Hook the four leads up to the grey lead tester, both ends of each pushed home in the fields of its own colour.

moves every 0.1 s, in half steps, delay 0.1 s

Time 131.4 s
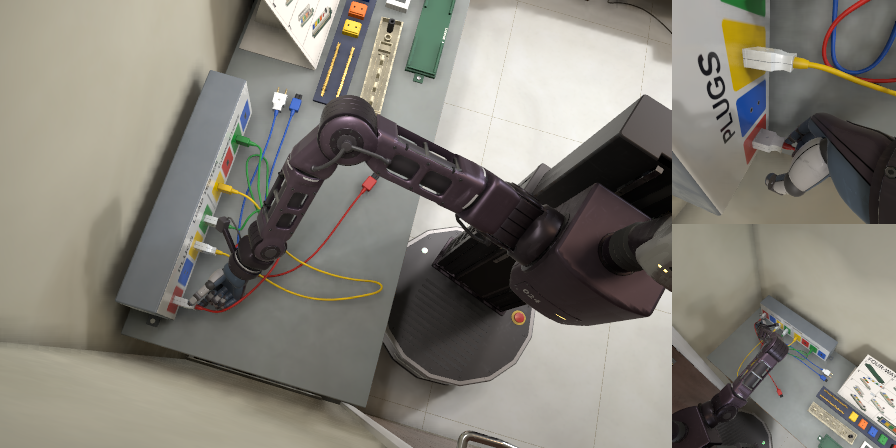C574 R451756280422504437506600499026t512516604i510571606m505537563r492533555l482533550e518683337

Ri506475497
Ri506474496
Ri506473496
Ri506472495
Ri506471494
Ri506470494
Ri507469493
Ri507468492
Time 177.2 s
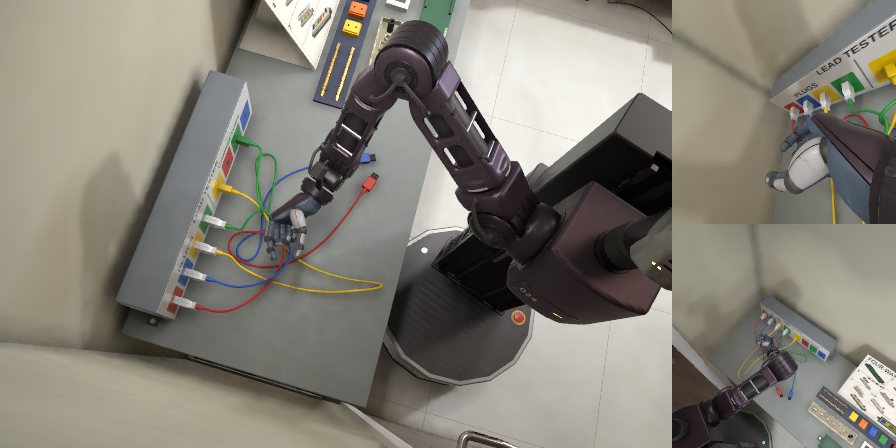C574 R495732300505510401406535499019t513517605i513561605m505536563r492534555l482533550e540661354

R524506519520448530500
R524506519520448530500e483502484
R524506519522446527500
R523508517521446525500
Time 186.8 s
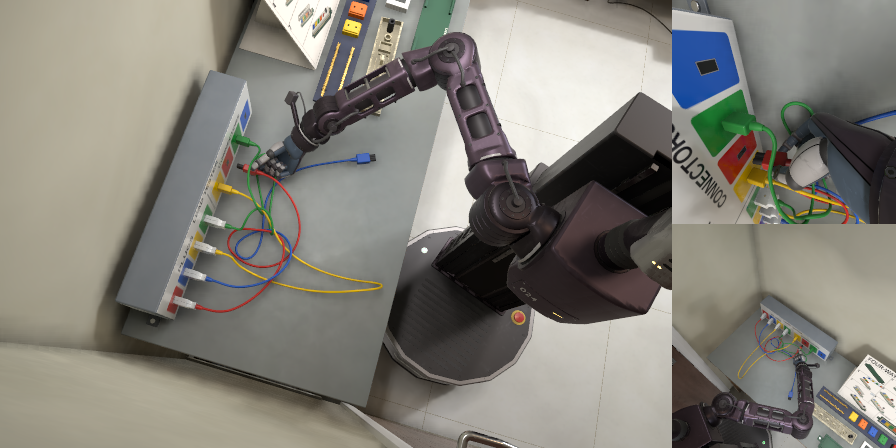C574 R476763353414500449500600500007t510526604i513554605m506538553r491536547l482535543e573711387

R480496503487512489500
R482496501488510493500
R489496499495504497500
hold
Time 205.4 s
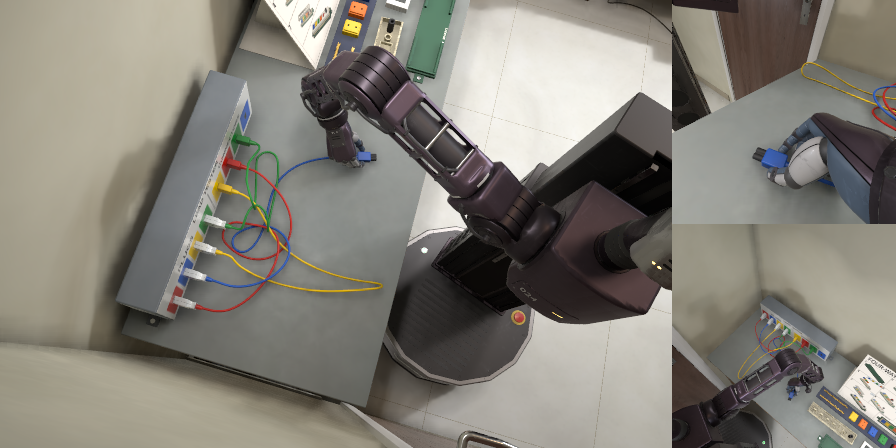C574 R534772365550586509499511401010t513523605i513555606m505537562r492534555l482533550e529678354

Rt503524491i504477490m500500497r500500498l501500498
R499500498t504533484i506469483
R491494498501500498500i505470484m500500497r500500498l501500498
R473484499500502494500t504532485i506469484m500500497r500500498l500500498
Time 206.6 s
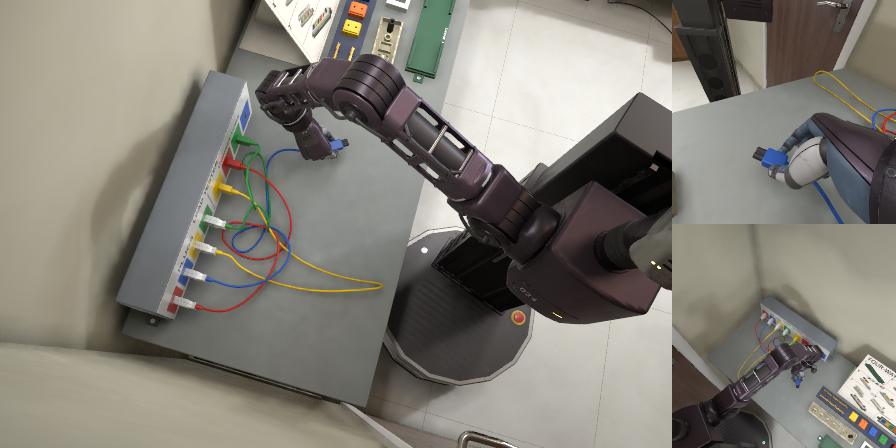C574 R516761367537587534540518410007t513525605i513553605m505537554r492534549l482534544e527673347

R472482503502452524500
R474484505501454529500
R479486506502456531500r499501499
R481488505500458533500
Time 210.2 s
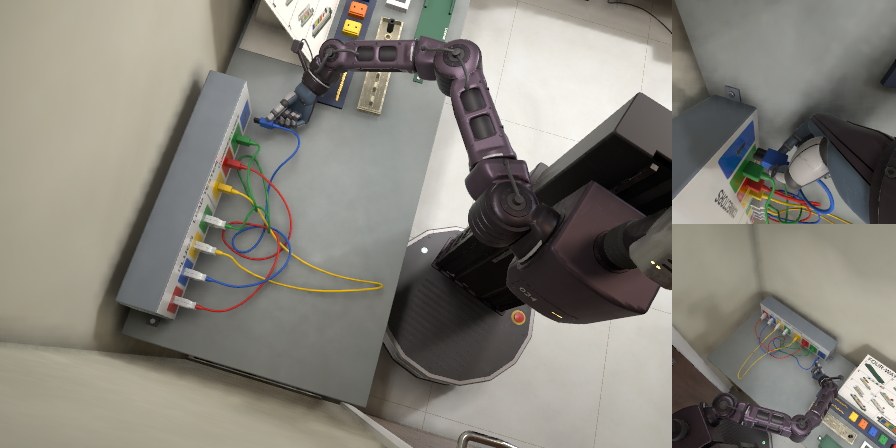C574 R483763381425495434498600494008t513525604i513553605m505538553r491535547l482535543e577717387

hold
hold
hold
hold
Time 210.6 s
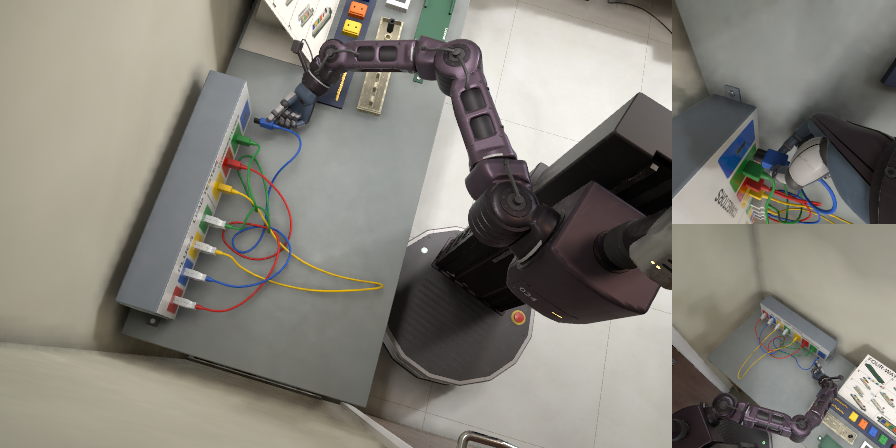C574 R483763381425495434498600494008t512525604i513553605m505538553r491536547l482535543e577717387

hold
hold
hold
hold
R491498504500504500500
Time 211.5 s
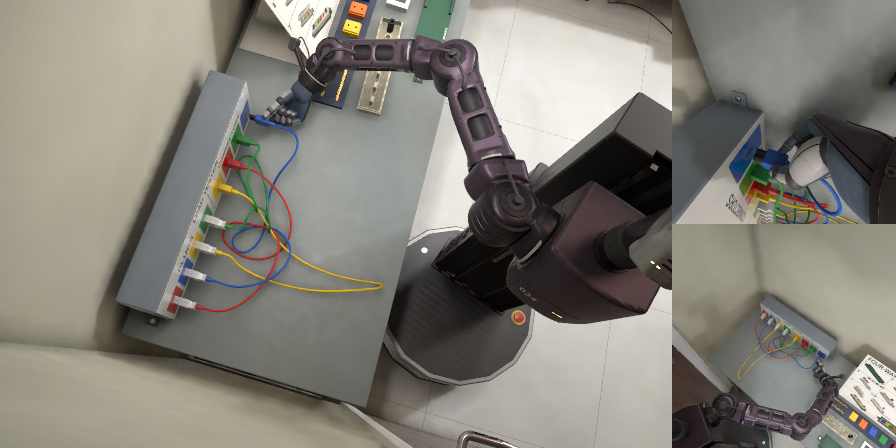C574 R480763382423495437499600494008t512525604i513553605m505538553r491536547l482535543e574717387

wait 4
R501498496t504531486
hold
hold
hold
R496500499500498500500
R490500501
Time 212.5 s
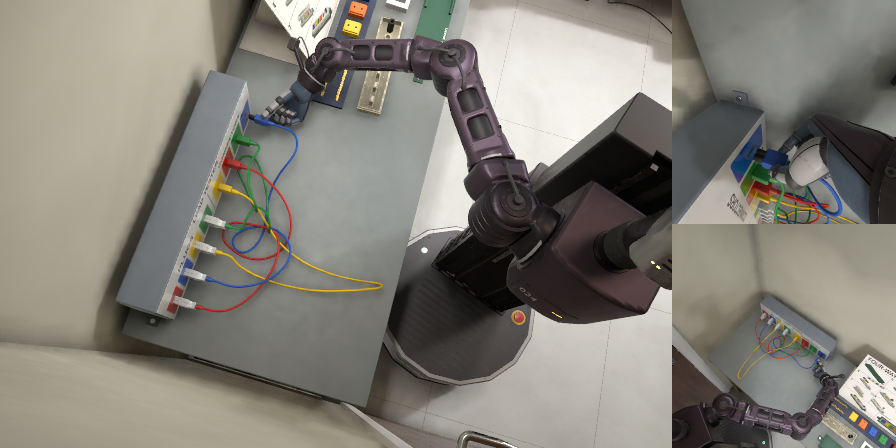C574 R480763382423495437499600494008t512525604i513553605m505538553r491536547l482535543e574717387

R488498501
R489498499
R490498501
R489498499
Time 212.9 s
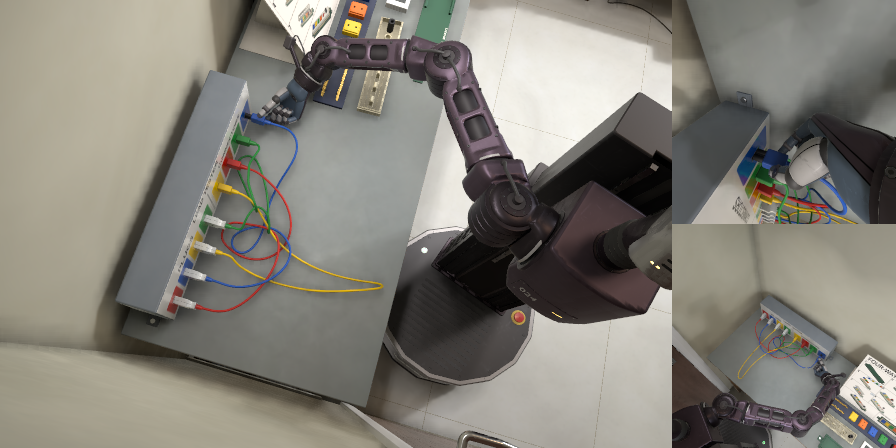C574 R478763383423495436499600494008t512525604i513553605m505538553r491536547l482535543e571717386

hold
R498498499502500499500t505531485
hold
hold
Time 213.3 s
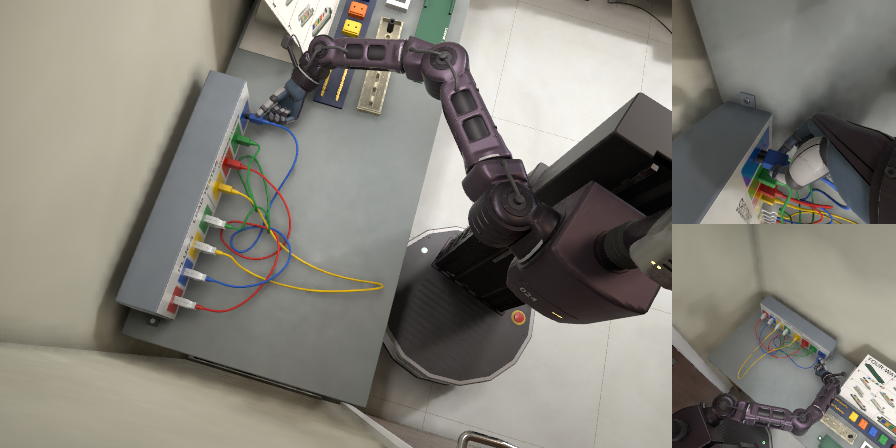C574 R477763383423496436500600494008t512525604i513553605m505538553r491536547l482535543e570717386

hold
R494498500t505529487i506471485
R488496501t505527489i506472487
R486496502t505526489i505473487
R487496499t504526490i505474488
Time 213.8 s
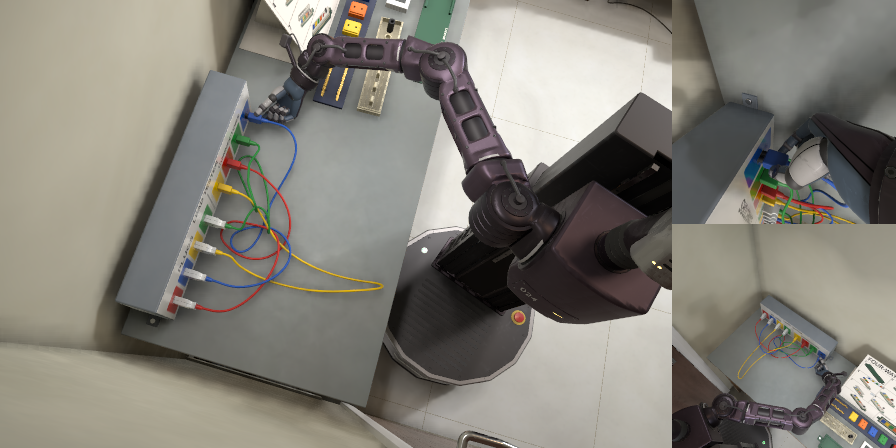C574 R476763384424496436500600494008t512525604i513554605m505538553r491536547l482535543e568717385

R493498498t505525490
R499500496t505524491i505474489
Ri505475489
hold
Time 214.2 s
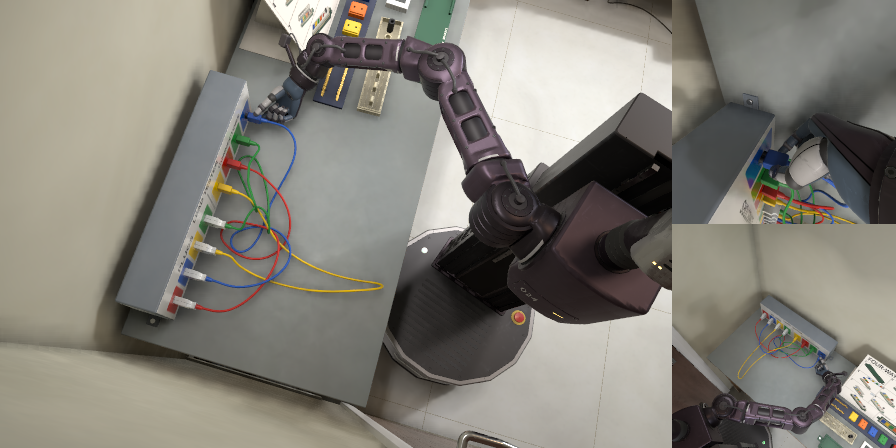C574 R476763384424496436500600494008t512525604i513554605m505538553r491536547l482535543e569718386

hold
R499498498
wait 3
Rt503515496i503485495
Rt500503499i500497499
Rt500498500i500502500
Rt500496500i500504500
Rt500494500i500505500m500500501r500499501l500500501
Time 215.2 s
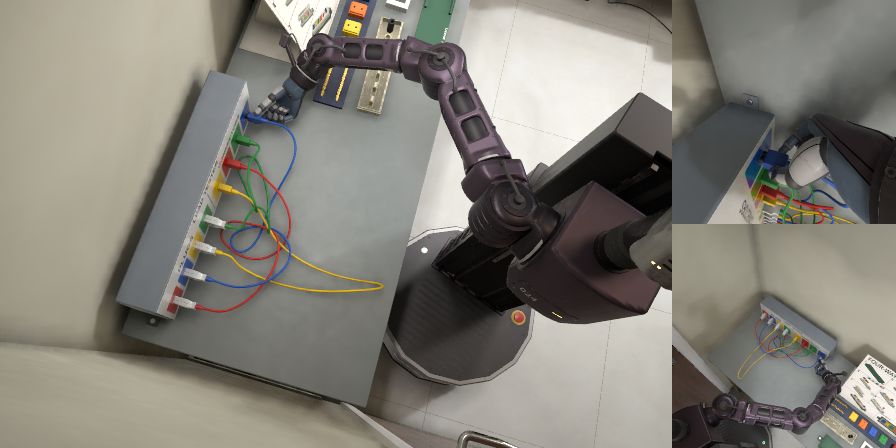C574 R476763384423496436500600494011t512523605i512556606m505538553r491536547l482535543e569717386

R501500496t501495500i500505500m500499504r500500503l501498502
Rt500497500i500502500m500500505r500498505l500498504
Rm500500505r500499503l500499503
R507498496t500501500m500500505r500498503l500500502
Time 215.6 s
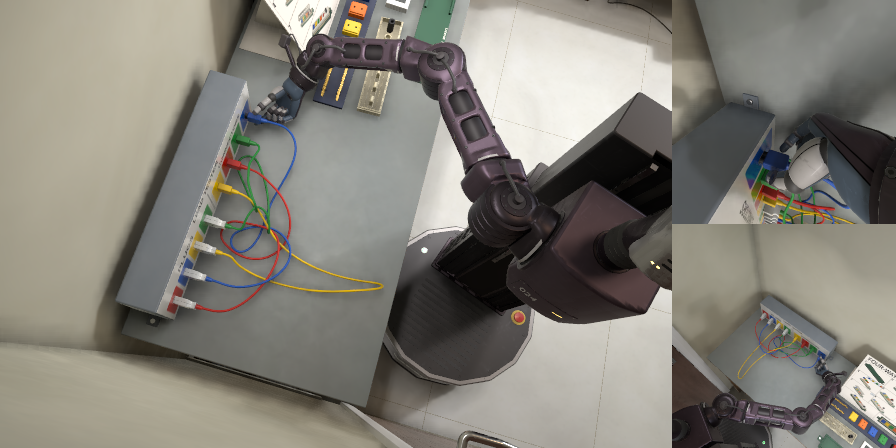C574 R476763384423496436500600494018t512518605i513560606m505538557r492535551l482533546e569717386

R518498489504502499500m500499503r500499503l500500501
R526496483506504500500m500499503l500500501
R528494482506504500500l500500501
R522488488506504498500r500500502l501500501
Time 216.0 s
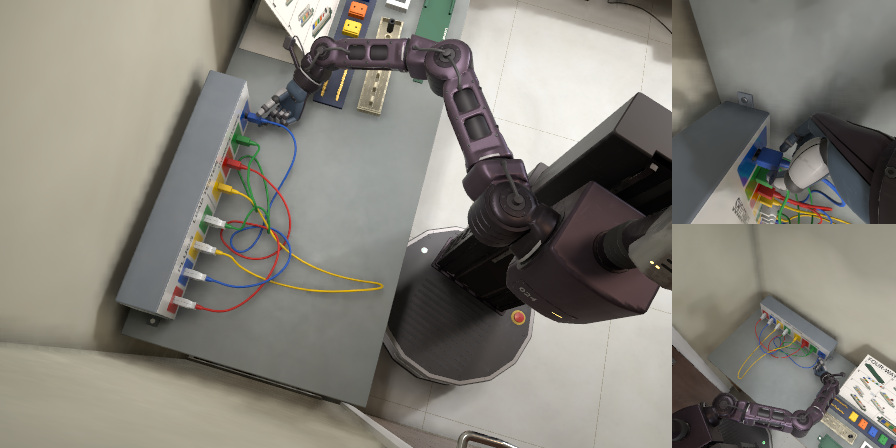C574 R480763382422498437499600497017t512519605i513560606m505537561r492533554l482533547e575715387

R511480493506504498500l501500501
R497474497m500500501l500500501
R482478503l500500501
R475484507l500500502
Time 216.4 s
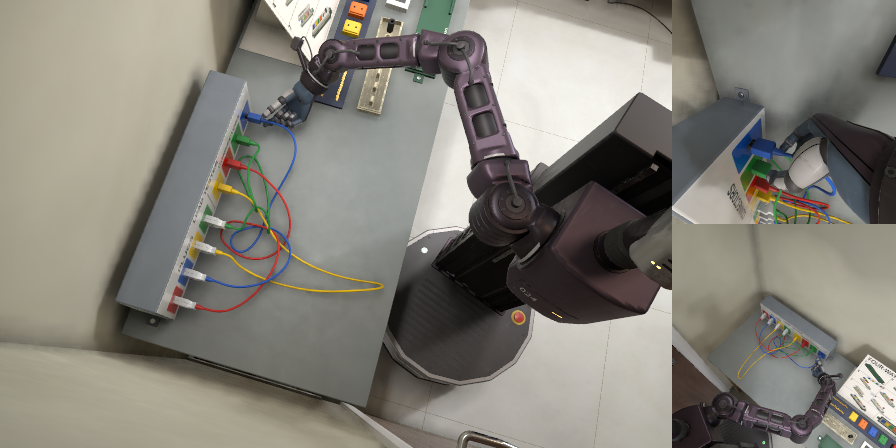C574 R481759381421500439500600500017t512519605i513560606m505536562r492533556l482533549e576710388

R472486505
R472484505501502502500i501495500
R469484506i502491499
R465486507i503486499
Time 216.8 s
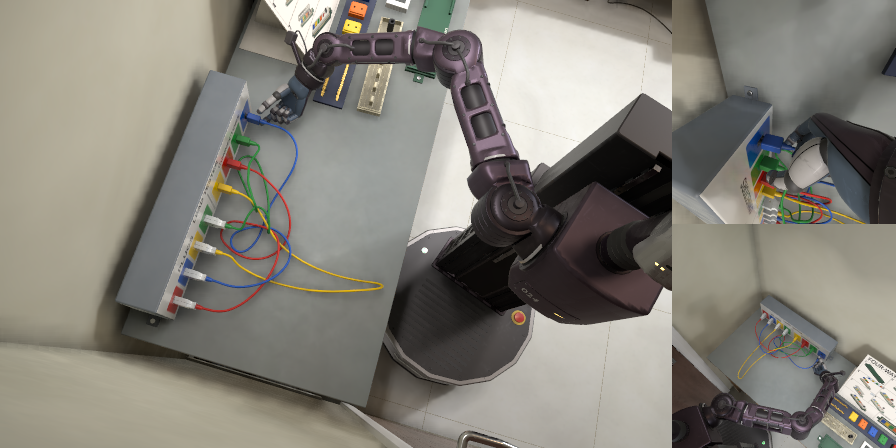C574 R479757382422501438502600499022t512519605i510571606m506536563r492533556l482533550e572709387

R465486509i504482499
R465490509i505477498
Ri505476497
Ri505473497
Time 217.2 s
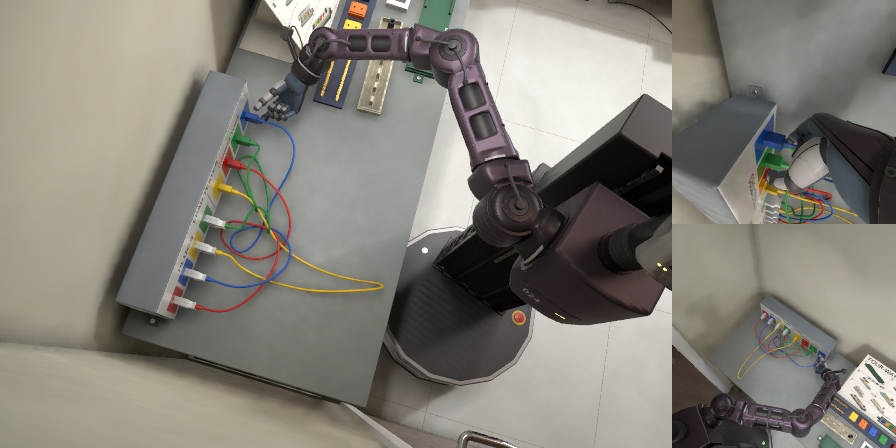C574 R478755382422503437504600499023t512519605i510573605m506536563r492533556l482533550e570708387

Ri506470496
Ri506468495
Ri506466493
Ri506464492
Ri507462491
Ri507460490
Ri507460489
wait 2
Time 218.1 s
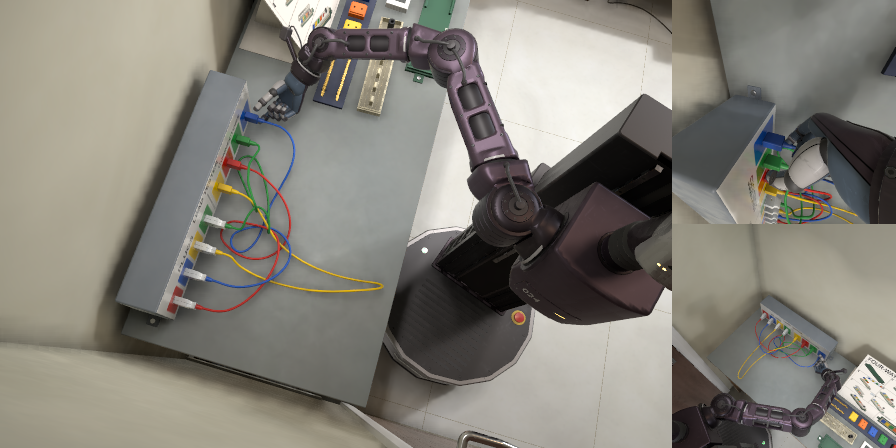C574 R478756382422503437505600499022t512519605i510571606m506536563r492533556l482533550e570708387

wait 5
R490502501t500489500i507471494
R508510500
R516510512
R520498530i504486496
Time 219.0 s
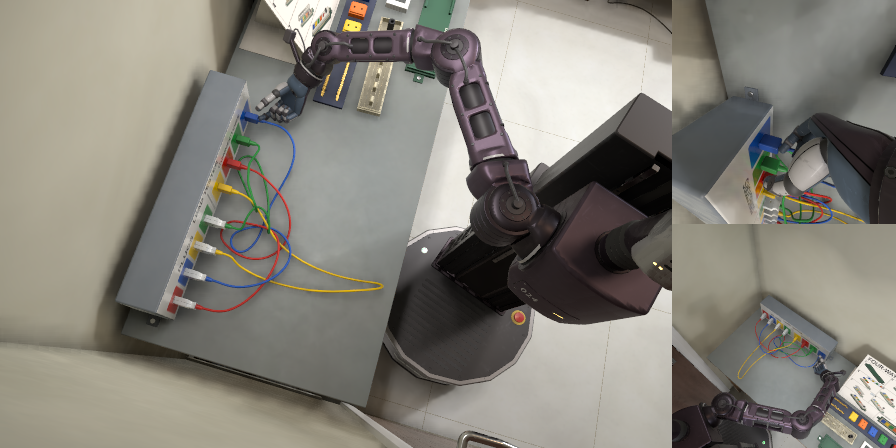C574 R479757383421501439502600499019t512510605i516547601m506536563r492533556l482533550e574709387

R536480534i500508503
R553460527i498523505
R557444512i497524504
R553436496i496517501e535414499
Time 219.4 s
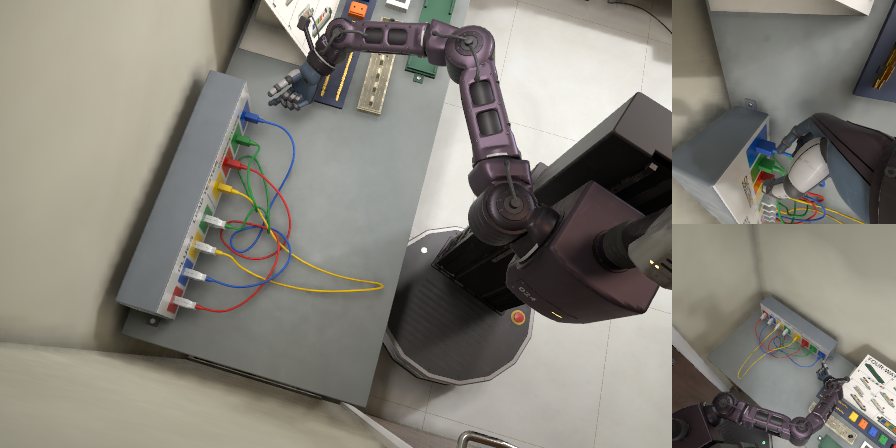C574 R488751389421500439500600500029t512508605i515563605m505536563r492533556l482533550e583706388

R551434489500498500500e504356482
R553434488e475330461
R550434493e461350448
R544438495e459384447
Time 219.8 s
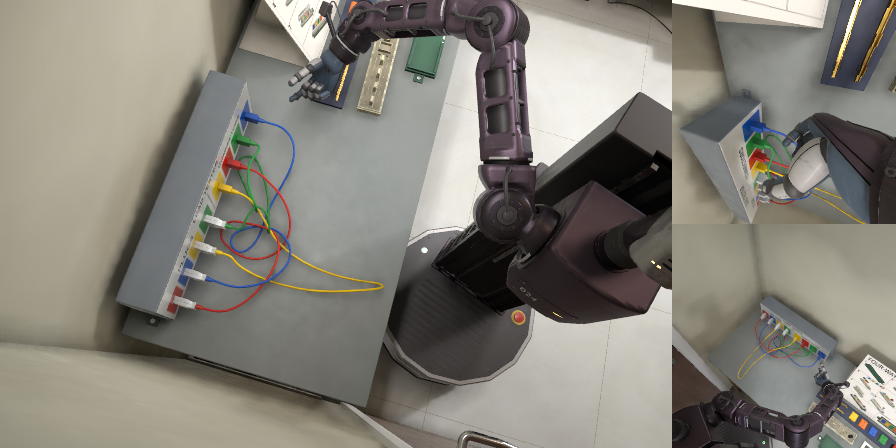C574 R499738388421501439501600500033t512508605i513570605m505536563r492533556l482533550e581676382

R536448495e462416452
R530460494e469442461
R517476495e479470477
R505488497e492490492
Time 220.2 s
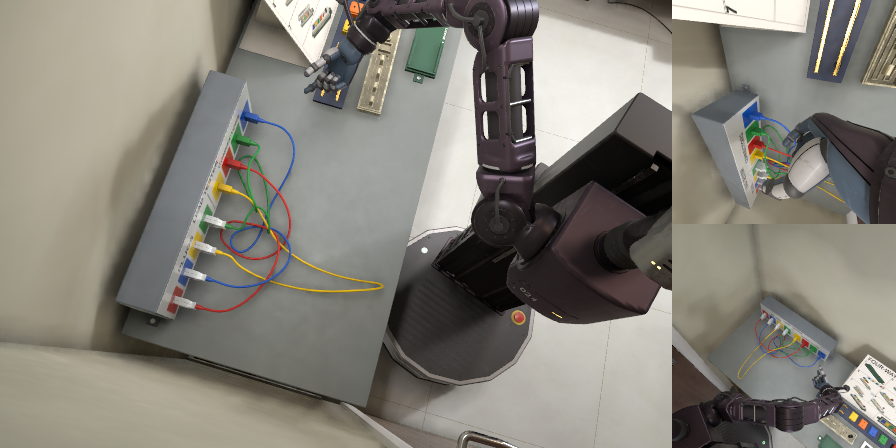C574 R505730387421500439500600500033t512508605i513571605m505536563r492533556l482533550e575663374

Re498500499
hold
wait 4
R501500498500502500500
hold
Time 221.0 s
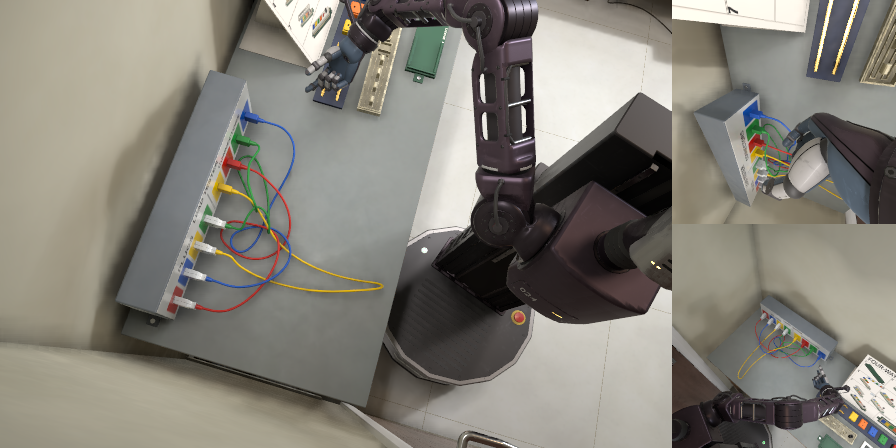C574 R504730387421500439500600500033t512508605i513571605m505536563r492533556l482533550e575662374

hold
hold
hold
hold
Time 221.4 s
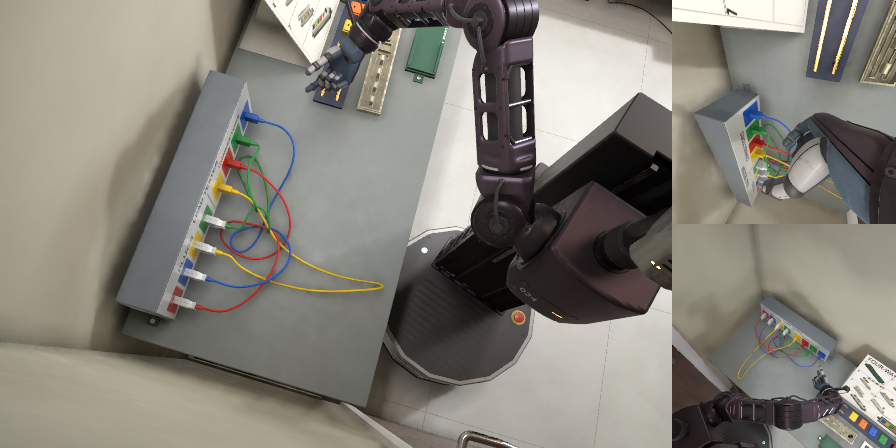C574 R505730387421500439500600500033t512508605i513571605m505536563r492533556l482533550e575662374

hold
hold
hold
hold
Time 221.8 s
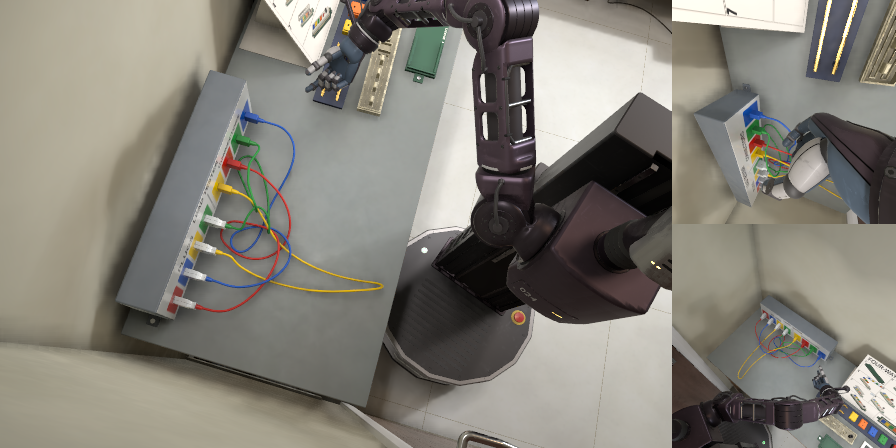C574 R505730387421500439500600500033t512508605i513571605m505536563r492533556l482533550e575662374

done
